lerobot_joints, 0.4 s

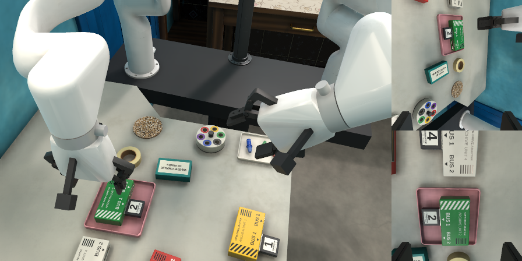R joints 14 33 4 75 -2 72 11, 659 -148 145, -1 0 -100, 13 -99 0, 89. L joints 42 0 -37 118 56 68 -19, 530 122 237, 3 -78 -63, 0 -63 78, 89. Camera 961 149 719, -64 -19 -75, -29 96 0
{"right_j1.pos": 14.3, "right_j2.pos": 32.7, "right_j3.pos": 3.7, "right_j4.pos": 75.4, "right_j5.pos": -1.9, "right_j6.pos": 72.4, "right_j7.pos": 10.5, "right_grip.pos": 100, "left_j1.pos": 42.4, "left_j2.pos": 0.0, "left_j3.pos": -37.3, "left_j4.pos": 117.5, "left_j5.pos": 56.3, "left_j6.pos": 67.6, "left_j7.pos": -19.3, "left_grip.pos": 100}

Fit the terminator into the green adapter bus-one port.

{"done": true}
